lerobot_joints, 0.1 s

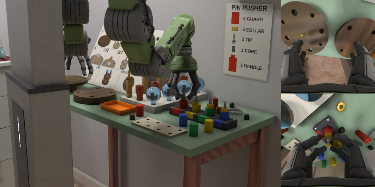R joints -34 2 30 79 99 164 157, 422 3 72, -5 -14 -99, 94 -34 0, 27, tips 19 -21 147, 18 22 146, -18 12 143, -18 -12 143. L joints 69 -33 63 85 65 -153 106, 196 494 109, 0 0 -100, 34 -94 0, 126, tips 18 74 147, 18 -74 147, -18 -74 147, -18 74 147. Torso joints 747. Base. Camera -422 -1125 448, 49 84 -25, 86 -50 0
{"right_j1.pos": -33.6, "right_j2.pos": 2.3, "right_j3.pos": 30.2, "right_j4.pos": 78.9, "right_j5.pos": 99.4, "right_j6.pos": 164.4, "right_j7.pos": 156.6, "right_grip.pos": 22, "right_thumb_x.pos": 18.5, "right_thumb_y.pos": -21.4, "right_thumb_z.pos": 146.7, "right_index_x.pos": 18.4, "right_index_y.pos": 22.0, "right_index_z.pos": 146.5, "right_middle_x.pos": -18.4, "right_middle_y.pos": 12.5, "right_middle_z.pos": 143.3, "right_ring_x.pos": -18.4, "right_ring_y.pos": -12.0, "right_ring_z.pos": 143.3, "left_j1.pos": 68.8, "left_j2.pos": -32.8, "left_j3.pos": 63.1, "left_j4.pos": 84.7, "left_j5.pos": 64.7, "left_j6.pos": -153.4, "left_j7.pos": 106.0, "left_grip.pos": 100, "left_thumb_x.pos": 18.4, "left_thumb_y.pos": 74.0, "left_thumb_z.pos": 146.6, "left_index_x.pos": 18.4, "left_index_y.pos": -74.1, "left_index_z.pos": 146.5, "left_middle_x.pos": -18.4, "left_middle_y.pos": -74.1, "left_middle_z.pos": 146.5, "left_ring_x.pos": -18.4, "left_ring_y.pos": 74.1, "left_ring_z.pos": 146.5, "t1.pos": 747.3, "forward.pos": 0.0, "left.pos": 0.0, "turn_left.pos": 0.0}

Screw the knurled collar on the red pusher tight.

{"right_j1.pos": -33.7, "right_j2.pos": 2.3, "right_j3.pos": 30.5, "right_j4.pos": 78.6, "right_j5.pos": 99.6, "right_j6.pos": 163.9, "right_j7.pos": 155.2, "right_grip.pos": 22, "right_thumb_x.pos": 18.5, "right_thumb_y.pos": -21.3, "right_thumb_z.pos": 146.6, "right_index_x.pos": 18.4, "right_index_y.pos": 22.5, "right_index_z.pos": 146.4, "right_middle_x.pos": -18.4, "right_middle_y.pos": 20.2, "right_middle_z.pos": 146.3, "right_ring_x.pos": -18.4, "right_ring_y.pos": -20.2, "right_ring_z.pos": 146.3, "left_j1.pos": 68.8, "left_j2.pos": -32.7, "left_j3.pos": 63.1, "left_j4.pos": 84.7, "left_j5.pos": 64.7, "left_j6.pos": -153.4, "left_j7.pos": 106.0, "left_grip.pos": 100, "left_thumb_x.pos": 18.4, "left_thumb_y.pos": 74.0, "left_thumb_z.pos": 146.6, "left_index_x.pos": 18.4, "left_index_y.pos": -74.1, "left_index_z.pos": 146.5, "left_middle_x.pos": -18.4, "left_middle_y.pos": -74.1, "left_middle_z.pos": 146.5, "left_ring_x.pos": -18.4, "left_ring_y.pos": 74.1, "left_ring_z.pos": 146.5, "t1.pos": 747.3, "forward.pos": 0.0, "left.pos": 0.0, "turn_left.pos": 0.0}
